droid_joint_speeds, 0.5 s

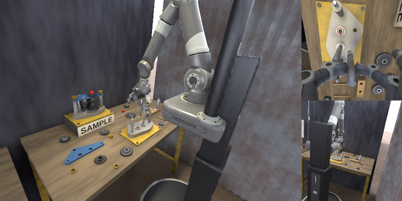R joints 8 19 10 138 -16 23 3, 427 3 190, 6 0 -100, 100 1 6, 11, tips 0 -20 157, 30 94 176, 0 15 160, -30 94 176. Torso joints 872. Base. Camera -159 665 589, 56 -74 -37, -77 -63 9

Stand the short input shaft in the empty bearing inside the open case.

[-0.51, 0.18, -0.18, 0.15, -0.05, -0.38, 0.59, 1.00, 0.000, 0.000, 0.000, 0.000, 0.000, 0.000, 0.000, 0.000, 0.000, 0.000, 0.000, 0.000, 0.000, 0.000, 0.000, 0.000]
